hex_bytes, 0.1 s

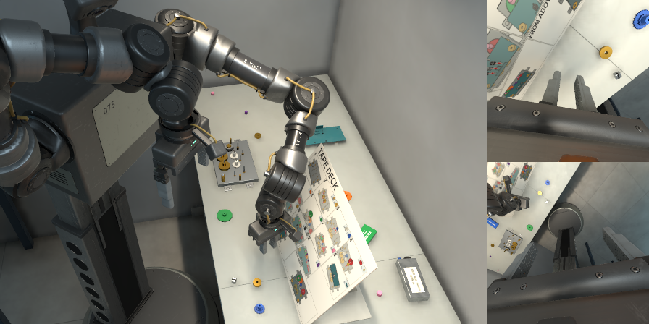R -100 678 610, 0 100 0, -48 0 -88, 110. L 81 1154 787, 0 100 1, -82 0 -57, 24. Base. Camera 1231, 1 72 70, 100 -1 0

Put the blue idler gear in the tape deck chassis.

800800800800800800000800800800800800800C7A800800800
